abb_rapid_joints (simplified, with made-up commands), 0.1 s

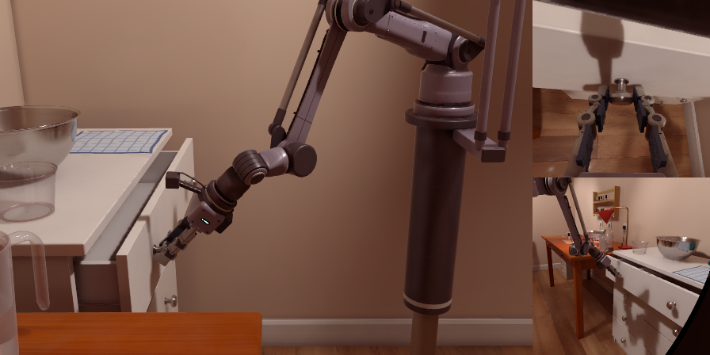R joints -37 74 153 -36 63 41, 584 281 699, 68 -15 -72, 0 -98 21, 33. Camera 386 1268 1152, 1 -95 -30, -100 -1 -1
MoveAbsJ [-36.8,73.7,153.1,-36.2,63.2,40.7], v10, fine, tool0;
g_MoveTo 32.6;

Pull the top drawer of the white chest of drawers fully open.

MoveAbsJ [-39.5,69.0,156.8,-32.4,69.9,41.4], v400, fine, tool0;
g_MoveTo 0.0;
